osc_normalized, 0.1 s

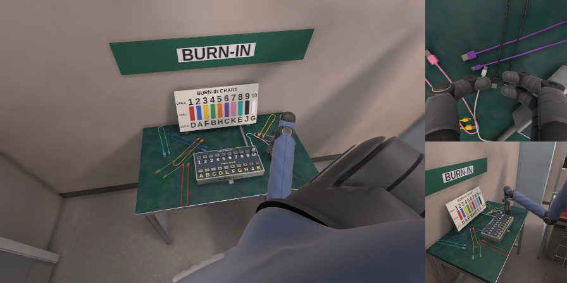R 462 -738 28, -4 3 -100, -15 99 3, 20, tips 0 -22 159, 15 20 160, -15 21 160. Base. Head -35 50. Camera 117 -52 951, 52 -36 -77, -57 -82 0

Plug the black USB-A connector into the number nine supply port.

[0.000, 0.000, 0.000, 0.000, 0.000, 0.000, 0.74, 0.000, 0.000, 0.000, 0.000, 0.000, 0.000, 0.000, 0.000, 0.000, 0.000, 0.000, 0.000, 0.000, 0.000]
